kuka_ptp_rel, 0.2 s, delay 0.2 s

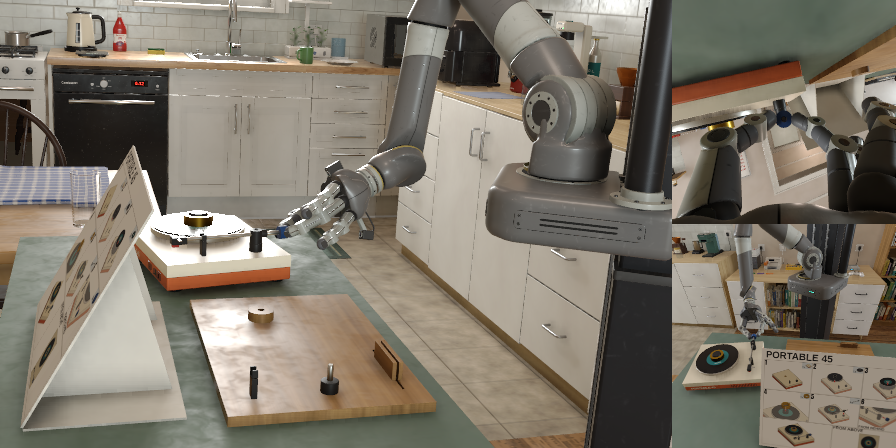R joints 42 46 9 131 -69 -70 -50, 532 -8 88, 58 71 -41, -66 70 27, 19, tips 0 -22 176, 30 106 170, 0 20 178, -30 107 170. Torso joints 759. Camera 40 1506 517, 25 -93 -25, -96 -27 6

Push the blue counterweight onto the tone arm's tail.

PTP_REL {A1 -0.47, A2 0.03, A3 0.36, A4 -0.22, A5 0.49, A6 0.40, A7 0.01}
GRIP(4.1)
